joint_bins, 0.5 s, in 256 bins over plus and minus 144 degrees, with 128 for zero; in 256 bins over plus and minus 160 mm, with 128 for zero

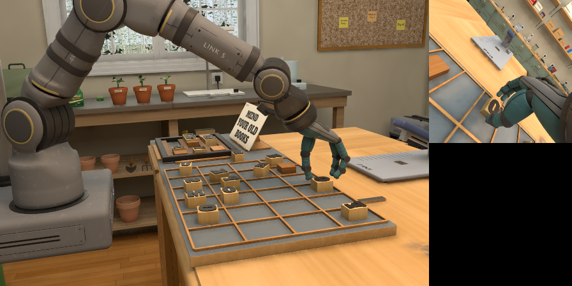R joints 31 32 16 92 8 22 -26, 586 -130 53, 0 0 -100, 100 -1 0, 40, tips 12 13 105, 18 66 105, 3 66 106. Torso joints 533. Base. Camera 224 -803 297, 21 95 -23, 97 -23 -4

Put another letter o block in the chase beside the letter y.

128 129 128 128 128 127 128 118 128 131 128 128 125 128 128 126 128 128 128 128 128
